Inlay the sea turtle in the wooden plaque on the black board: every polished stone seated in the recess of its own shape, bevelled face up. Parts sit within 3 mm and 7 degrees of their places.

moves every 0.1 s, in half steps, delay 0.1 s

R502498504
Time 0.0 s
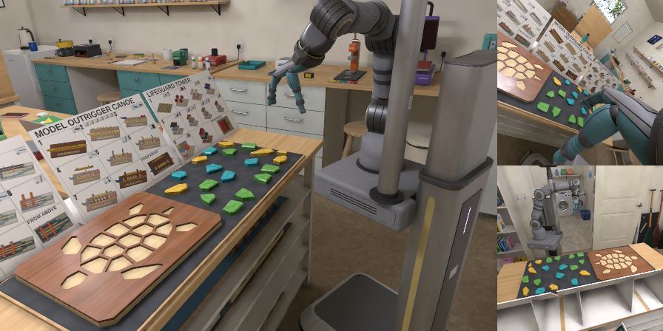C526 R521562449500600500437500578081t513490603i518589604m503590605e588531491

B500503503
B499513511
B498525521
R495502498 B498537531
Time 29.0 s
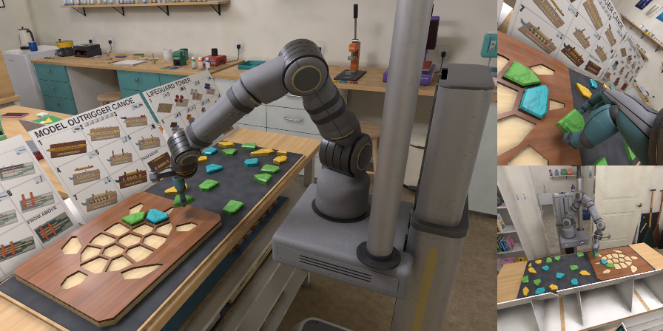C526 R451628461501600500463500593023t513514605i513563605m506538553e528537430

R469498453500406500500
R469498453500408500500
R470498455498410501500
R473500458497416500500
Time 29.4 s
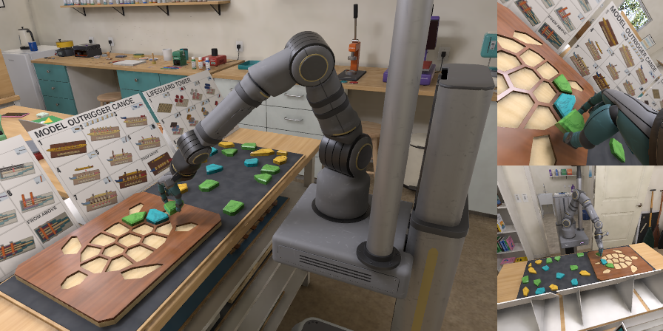C526 R445629452501600501417500556023t513514605i513563605m506538553e531534436

R476506465498428501500
R481520474498444501500
R487530485498464501500
R494534492498480501500
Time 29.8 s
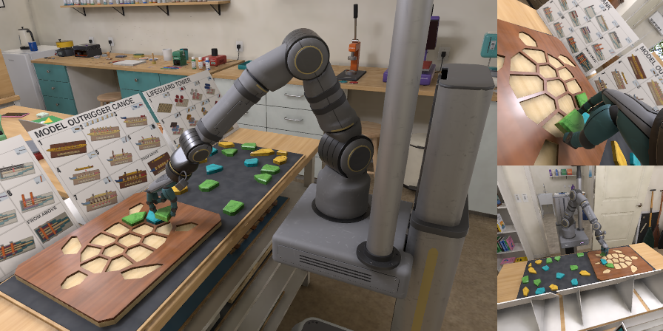C526 R442630447501600501403500523023t513514605i513563605m506538553e529533442

R497526497
hold
hold
hold
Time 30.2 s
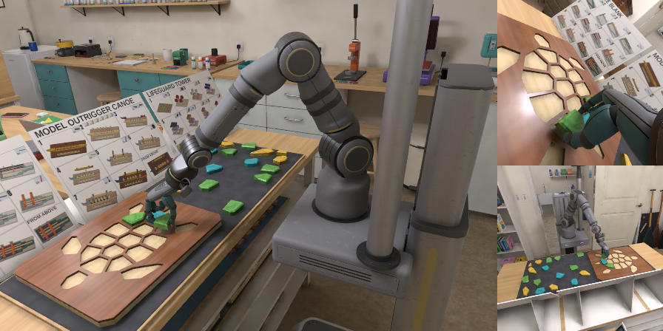C526 R441634446500600501401500514023t513514605i513563605m506538553e526535443

hold
R500510503
R498520501500498500500
R498522501
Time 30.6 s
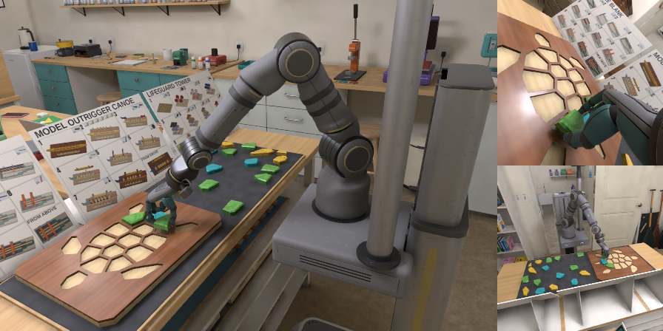C526 R441635446500600500401500514023t513514605i513563605m506538553e525535443

R498518501
R498508501500498500500
R502504499
R503500500500500500500
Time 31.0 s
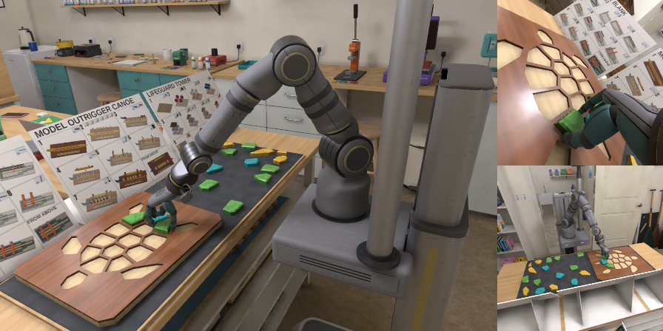C526 R441638445500600501401500513023t513514605i513563605m506538553e523537442

R505500503500504500500
R503500503
R500500503500500500500
hold
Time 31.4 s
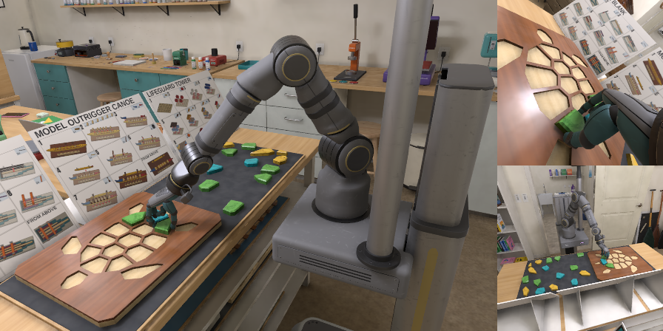C526 R441638445500600501401500514023t513515605i513563605m506538553e524537441

hold
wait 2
Rt501508499i501492499
Rt500501500i500499500
R500498500t500499500i500501500
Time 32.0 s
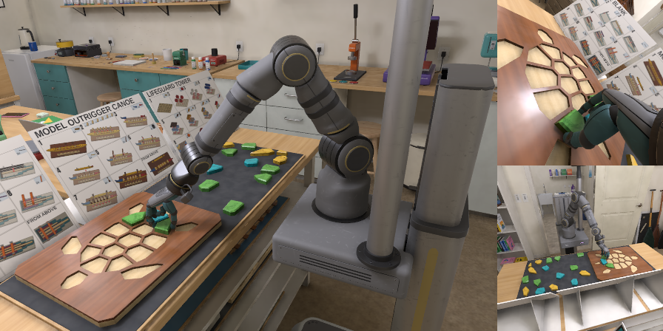C526 R441638446500600501401500513024t513514605i513563605m506538553e523537442

R501492502t500499500i500502500
R501476502t500498500i500502500
R504458507500502500500t500497500i500502500
R512448518500510500500t500492500i500508500m500499503
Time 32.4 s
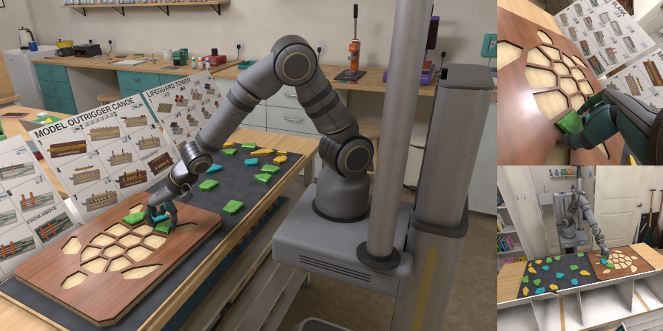C526 R441637446500600501401500513027t513512605i513565605m506538553e524536442

R523448538499520498500m500500505
R541462559499534498500m500500505
R559478584500548500500m500500505
R577492605500562500500m500499504
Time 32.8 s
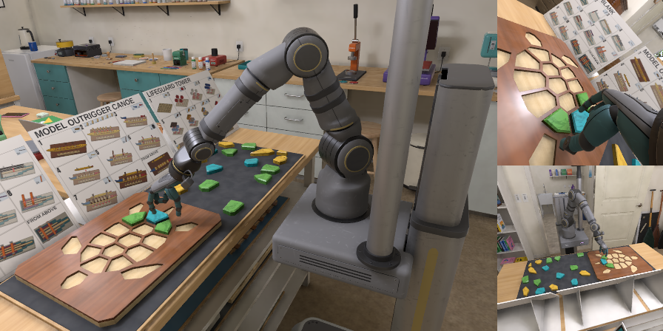C526 R444629450500600500402500522037t513505605i513573605m506537558e531532444

R587498620498572501500
R593500634500578500500m500500502
R594500638500580500500t500501500
R593498641500580500500
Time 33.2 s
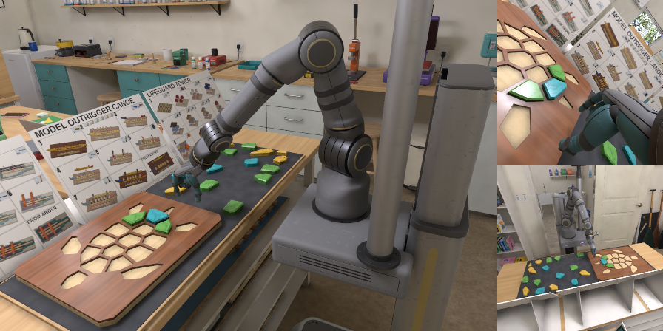C526 R457629468500600500417500555038t513504605i513573605m506536562e538530443

R593500641502580499500
R596500641502582499500
R600500640502582499500
R608498637502582499500
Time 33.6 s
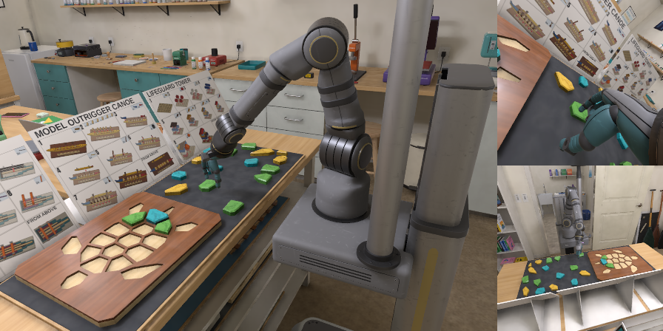C526 R472629490500600499449501586037t513505605i513573605m506537562e541529445

R617498635502580499500
R624500631502580499500
R627502626502580499500
R624512615502576499500
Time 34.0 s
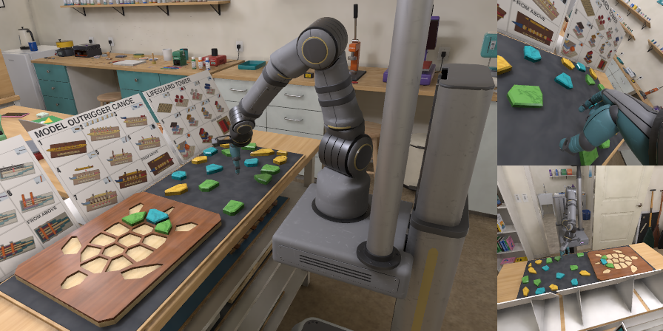C526 R490628512500600499491501600037t513505605i513573605m506537562e539529447

R617524603502568499500
R596538581502554499500
R574546558502540499500
R550544532502524499500
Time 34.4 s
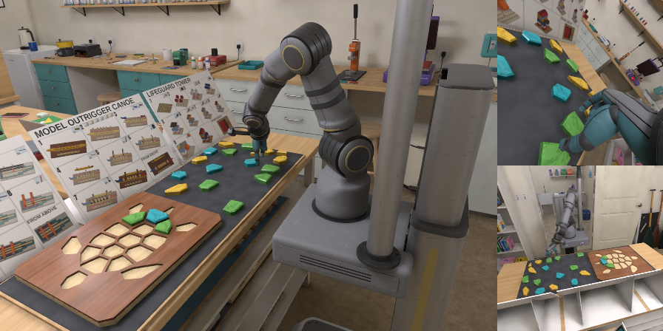C526 R509632529500600499530501595037t513505605i513573605m506537562e530533450

R531536513
R517522504500506500500
hold
hold
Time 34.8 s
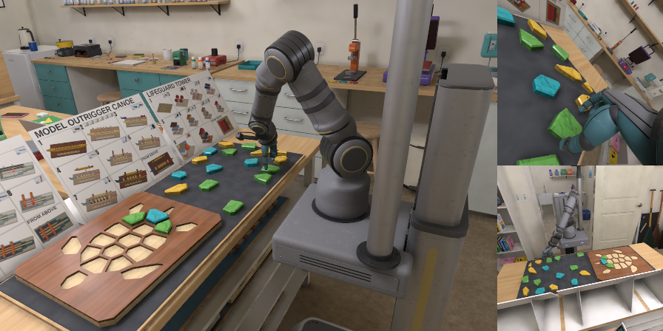C526 R516638532500600500540500592037t513505605i513573605m506537562e523536453

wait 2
R500502500t500498500i500502500
R500506500500498500500
R500518500i500502500
R500528500
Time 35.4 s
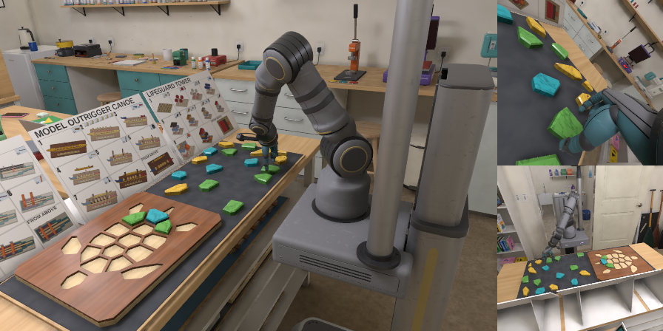C526 R516639532500600500540500592039t513504605i513575605m506537562e522537453

R500526500
hold
hold
hold
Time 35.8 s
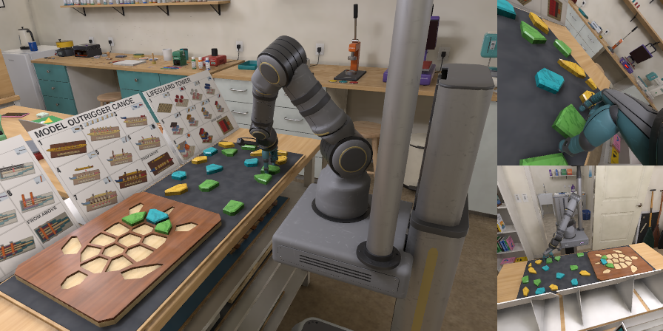C526 R516642532500600500540500592040t513503605i513575605m506537562e519539454

hold
Rt500504500i500495500
hold
hold
Rt500503500i500495500
